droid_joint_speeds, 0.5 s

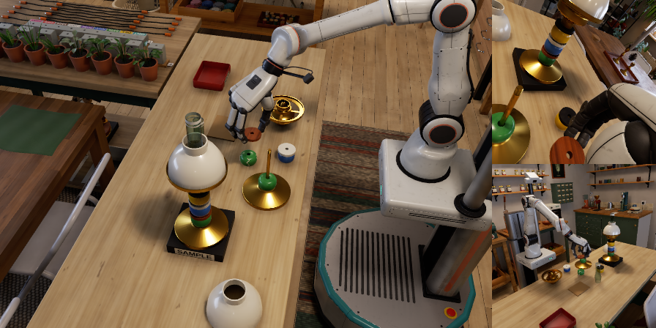R joints 2 7 109 26 50 -83, 610 92 149, 0 0 -100, 72 69 0, 47, tips 21 31 176, 34 100 178, 8 99 177, -14 59 82, -30 59 74. Torso joints 439. Base. Camera 459 1119 1052, 11 -70 -71, -98 -18 2

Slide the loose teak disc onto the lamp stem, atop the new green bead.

[-0.35, -0.32, 0.07, -0.30, 0.09, 0.49, 0.77, 0.000, 0.000, 0.000, 0.000, 0.000, 0.000, 0.000, 0.000, 0.000, 0.001, 0.003, -0.004, -0.001, 0.001, -0.003, 0.000, 0.000, 0.000, 0.000]
